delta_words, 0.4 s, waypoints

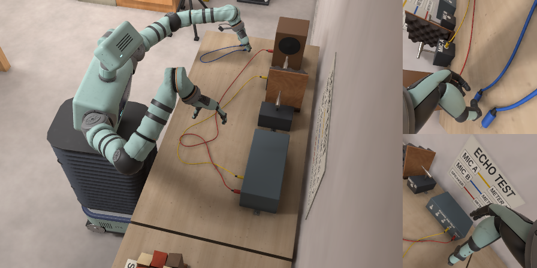R -2 1042 877, 0 100 0, 99 0 -16, 81, tips 13 -10 103, 18 89 104, 3 90 105. L 196 1373 1613, 32 93 20, -42 -6 91, 13, tips 14 -22 91, 15 -57 92, 5 -37 62. Base. Camera 1387, -2 79 61, 100 3 0

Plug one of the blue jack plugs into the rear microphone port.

R right 0 tipaway 0 L down 14 tipaway 0 open 1t500500500i500500500m500500500 B500500500
